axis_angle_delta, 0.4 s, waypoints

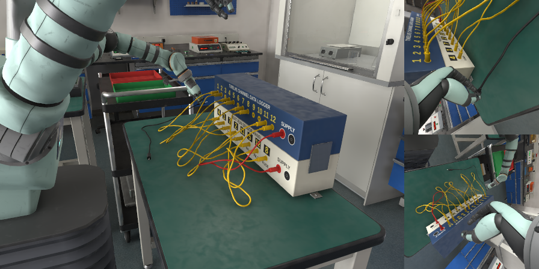R 503 -99 452, 45 -38 -81, 0 90 -43, 9, tips 13 24 104, 13 54 105, 6 37 62. L 631 452 79, 46 29 -84, -25 95 19, 0, tips 14 -30 104, 13 -49 105, 6 -38 53. Base. Camera 218 -733 458, 31 87 -39, 94 -34 -1

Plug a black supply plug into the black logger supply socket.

right position: 0.0 0.1 0.0; gripper: 0.9; thumb: 0.0 0.0 0.0; index: 0.0 0.0 0.0; middle: 0.0 0.0 0.0
left position: -5.0 -1.3 5.0; rotation: -0.14 0.00 -0.99 14.0; gripper: 0.0; thumb: 0.0 -1.3 -0.5; index: 0.3 1.5 -0.5; middle: 0.0 0.0 0.0
base: 0.0 0.0 0.0
